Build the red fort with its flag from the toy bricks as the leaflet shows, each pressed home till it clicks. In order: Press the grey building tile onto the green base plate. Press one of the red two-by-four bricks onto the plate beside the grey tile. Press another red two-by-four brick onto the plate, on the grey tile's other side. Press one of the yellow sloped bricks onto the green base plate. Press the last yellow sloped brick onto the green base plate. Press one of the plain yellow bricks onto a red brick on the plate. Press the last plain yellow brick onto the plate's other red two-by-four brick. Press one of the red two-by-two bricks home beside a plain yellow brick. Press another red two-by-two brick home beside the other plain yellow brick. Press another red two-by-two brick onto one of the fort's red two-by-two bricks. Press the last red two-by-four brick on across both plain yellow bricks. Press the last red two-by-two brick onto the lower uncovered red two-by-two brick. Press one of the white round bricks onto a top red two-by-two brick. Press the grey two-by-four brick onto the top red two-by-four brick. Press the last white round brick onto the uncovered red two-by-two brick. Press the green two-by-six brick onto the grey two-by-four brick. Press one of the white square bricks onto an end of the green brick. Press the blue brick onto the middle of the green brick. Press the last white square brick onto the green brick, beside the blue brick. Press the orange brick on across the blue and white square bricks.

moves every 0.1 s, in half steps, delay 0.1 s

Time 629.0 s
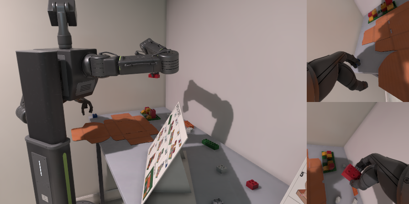C516 R500559614500600500550500587027t513519604i520558606m505558605r491535547l482535543e517530522 L385627633500600500450500413049t513492604i520430606m505430605r492466555l482467550e323605564

B498506518
B499504509
hold
hold
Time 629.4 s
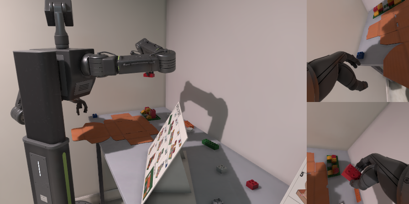C516 R494559619500600500546500589027t513519604i520558606m505558605r491535547l482535543e514530530 L377627634500600500454500411049t513492604i520430606m505430605r492466555l482467550e318606561

hold
E490500
Rm500492497r500501499 E465500
E433500
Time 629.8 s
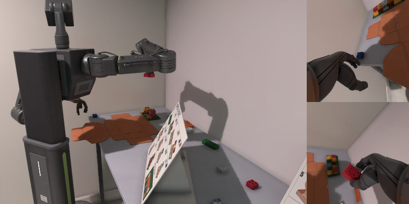C516 R494559619500600500546500589027t513519604i520558606m505558605r491535547l482535543e514530530 L378627634500600500454500411049t513492604i520430606m505430605r492466555l482467550e318606561

E407500
E398500
E410500
E440500
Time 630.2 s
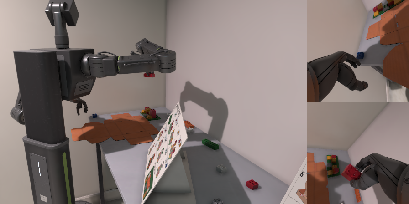C516 R494559619500600500546500589027t513518604i520558605m505558605r491536547l482535543e514530530 L378627634500600500454500411049t513492604i520430606m505430605r492466555l482467550e318606561

hold
hold
hold
hold
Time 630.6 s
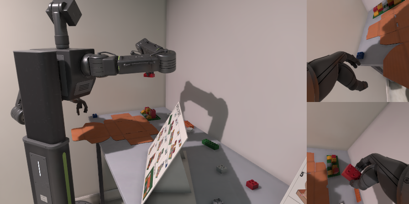C516 R494559619500600500546500589027t513518604i520558605m505558605r491536547l482535543e514530530 L378627634500600500454500411049t513492604i520430606m505430605r492466555l482467550e318606561

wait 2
R497520513500502500500e499494511
R500544529500506500500e497490526
R500572550500516500500e495488547
R502592564500528500500e489482572
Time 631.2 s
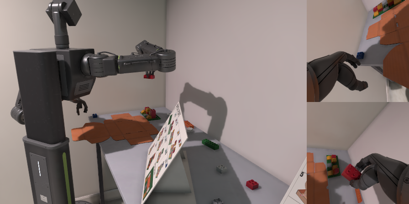C516 R494563622500600500548500588027t513518604i520558605m505558605r491536547l482535543e514529532 L378627634500600500454500411049t513492604i520430606m505430605r492466555l482467550e318605561

R504604572500536500500e485486585
R502610574502542499500e478492598
R504612574501542498500e470506608
R504610574501544498500e465524610
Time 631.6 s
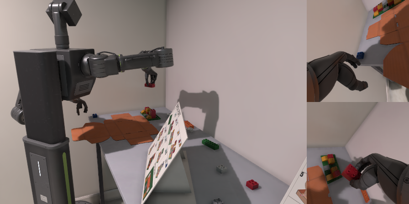C516 R495580634499600499564501577027t513518604i520558605m505558605r491536547l482535543e512527544 L378627634500600500454500411049t513492604i520430606m505430605r492466555l482467550e318606561

R503612576501544498500e457540612
R501614577502544499500e446536611
R501614577502544499500e438544611 Le501508504
R503612576501544498500e427556608
